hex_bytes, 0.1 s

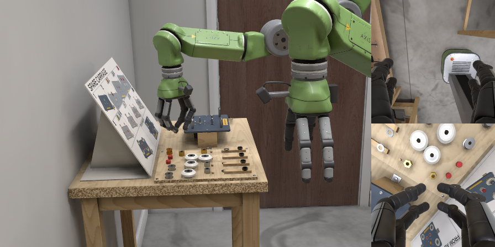R -48 421 1322, 2 100 0, -82 2 -57, 17, tips 18 -19 145, 18 15 145, -18 15 145, -18 -15 145. L 203 327 799, 0 100 0, 1 0 100, 126, tips 18 74 147, 18 -74 147, -18 -74 147, -18 74 147. Base. Camera 1336, -1 30 95, 100 5 0

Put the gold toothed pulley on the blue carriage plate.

79F83684F8007FF894CBA8008167FC800800800800800800800800800800800800800800800000800800800800800800800800800800800800800800800
